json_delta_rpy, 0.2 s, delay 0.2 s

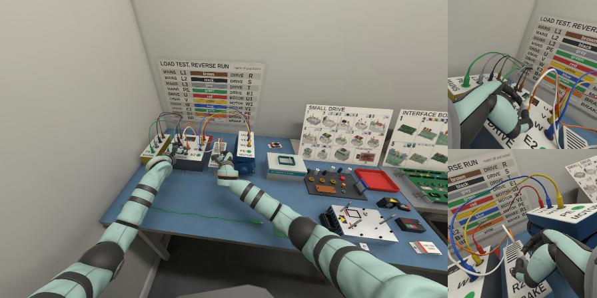R 665 -53 98, 74 54 -40, 58 -81 -1, 2, tips 15 28 90, 16 48 92, 6 38 52. L 703 103 128, 57 -73 -38, -79 -61 -1, 2, tips 14 -28 90, 15 -49 91, 6 -38 52. Base. Head -7 36. Camera 134 -10 602, 74 -10 -66, -12 -99 1

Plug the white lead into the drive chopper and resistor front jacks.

{"right": {"position": {"x": 0.2, "y": 0.3, "z": -8.7}, "rotation": {"roll": 0.0, "pitch": -0.2, "yaw": 0.0}, "grip": 0.00}, "left": {"position": {"x": 0.1, "y": -0.4, "z": -8.0}, "grip": 0.00}}
